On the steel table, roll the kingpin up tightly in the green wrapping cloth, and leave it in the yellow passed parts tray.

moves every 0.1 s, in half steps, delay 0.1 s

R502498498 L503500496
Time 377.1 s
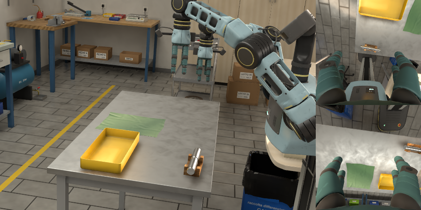C518 R560609688500600500495500400112t519434631i519566631m481566631r481434631e634566704 L525581599500600500505500600112t519566631i519434631m481434631r481566631e579554552

R504502499
R510516502498496498500
R517538505495488493500e500538522
R527568507490478488500e497570536
R533598498487466483500e489602547
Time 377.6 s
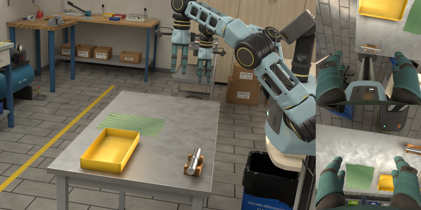C518 R561612689501600499497499400112t519434631i519566631m481566631r481434631e634568705 L525581599500600500505500600112t519566631i519434631m481434631r481566631e579555552

R532624480485452481500e479628549
R528638450483436481500e459650543
R520638416485420485500e438660529
R513626386486408489500e415664510
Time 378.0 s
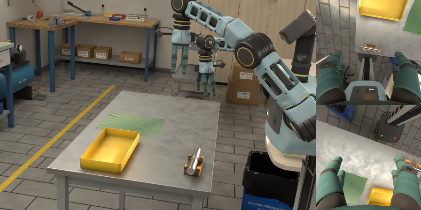C518 R566630687512599492520490402112t519434631i519566631m481566631r481434631e632586713 L525581599500600500505500600112t519566631i519434631m481434631r481566631e579555552

R507604367489400494500e400652491
R502578358494400501500e389628473
R499554364497406506500e389602461
R500534380500418510500e402576457
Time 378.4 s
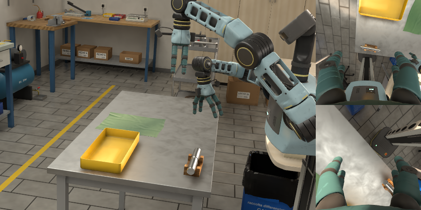C518 R567649669521598494565482426112t519434631i519566631m481566631r481434631e617611713 L525581599500600500505500600112t519566631i519434631m481434631r481566631e579555552

R501518407500436510500e424552461
R501508439500458508500
R502504468
hold
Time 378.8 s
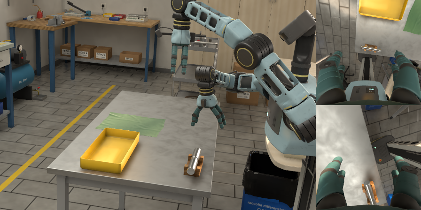C518 R567653652517599503589486457112t519434631i519566631m481566631r481434631e604621707 L525581599500600500505500600112t519566631i519434631m481434631r481566631e579555553

R503500494
hold
hold
hold
hold
